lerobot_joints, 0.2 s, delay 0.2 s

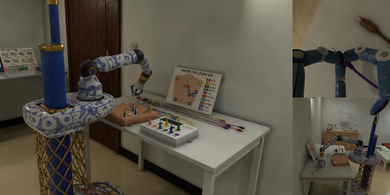R joints 13 75 44 66 -10 46 96, 633 236 49, -3 57 -82, 4 -82 -57, 10, tips 0 -12 130, 12 5 132, -12 5 132. Torso joints 590. Base. Camera -760 -1255 614, 69 67 -28, 70 -71 3
{"j1.pos": 12.7, "j2.pos": 75.5, "j3.pos": 43.6, "j4.pos": 65.6, "j5.pos": -9.9, "j6.pos": 45.7, "j7.pos": 95.5, "grip.pos": 7, "thumb_x.pos": 0.0, "thumb_y.pos": -11.5, "thumb_z.pos": 130.5, "index_x.pos": 12.3, "index_y.pos": 5.4, "index_z.pos": 132.3, "middle_x.pos": -12.3, "middle_y.pos": 5.3, "middle_z.pos": 132.3, "t1.pos": 590.0, "forward.pos": 0.0, "left.pos": 0.0, "turn_left.pos": 0.0}

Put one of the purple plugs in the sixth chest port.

{"j1.pos": 13.8, "j2.pos": 73.1, "j3.pos": 43.6, "j4.pos": 69.2, "j5.pos": -11.4, "j6.pos": 44.4, "j7.pos": 97.9, "grip.pos": 0, "thumb_x.pos": 0.0, "thumb_y.pos": -11.2, "thumb_z.pos": 130.4, "index_x.pos": 6.3, "index_y.pos": 4.5, "index_z.pos": 128.4, "middle_x.pos": -6.4, "middle_y.pos": 3.8, "middle_z.pos": 129.1, "t1.pos": 590.0, "forward.pos": 0.0, "left.pos": 0.0, "turn_left.pos": 0.0}
